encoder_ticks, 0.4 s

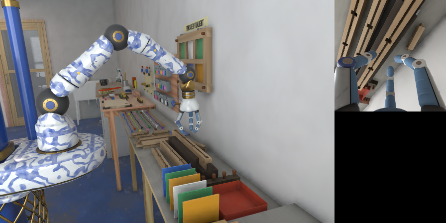R joints -1 42 1 83 1 51 -2, 613 27 944, 6 3 -100, 100 6 6, 40, tips 0 -43 146, 18 10 146, -18 10 147. Torso joints 565. Base. Camera 231 -914 1263, 27 94 -22, 96 -29 -4
2035,2527,2065,2991,2054,2634,2030,40,0,-43,146,18,10,146,-18,10,147,565,0,0,2048

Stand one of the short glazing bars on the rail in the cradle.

2100,2588,2164,2915,2117,2540,1891,41,0,-43,146,18,10,146,-19,10,147,565,0,0,2048
